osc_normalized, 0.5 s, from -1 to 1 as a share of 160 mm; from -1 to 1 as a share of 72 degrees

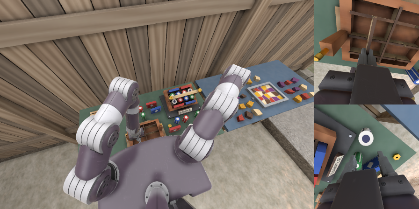R 312 -540 100, 0 0 -100, -72 -69 0, 57. L 256 36 84, -1 0 -100, 0 -100 0, 5. Base. Camera 7 -24 906, 50 -16 -85, -31 -95 0

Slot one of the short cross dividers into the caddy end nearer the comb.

[0.000, 0.000, 0.000, 0.000, 0.000, 0.000, -0.22, -0.004, 0.011, -0.045, -0.001, -0.006, 0.000, 1.00, 0.000, 0.000, 0.000]
